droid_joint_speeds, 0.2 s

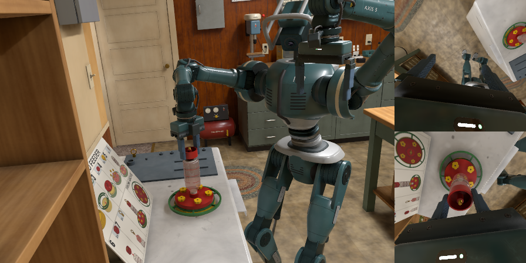R joints 108 21 -107 76 -71 84 -37, 535 -97 204, 1 0 -100, -100 2 -1, 51. L joints -22 142 39 78 135 -103 22, 435 318 444, 0 0 -100, 0 -100 0, 110. Torso joints 421. Base. Camera 1187 716 653, -61 -72 -34, -74 67 -8

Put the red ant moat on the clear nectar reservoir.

[-0.01, 0.00, 0.00, -0.01, 0.00, 0.00, 0.00, 0.41, -0.01, 0.00, 0.00, -0.01, 0.00, 0.00, 0.00, 0.00, 0.000, 0.000, 0.000, 0.00]
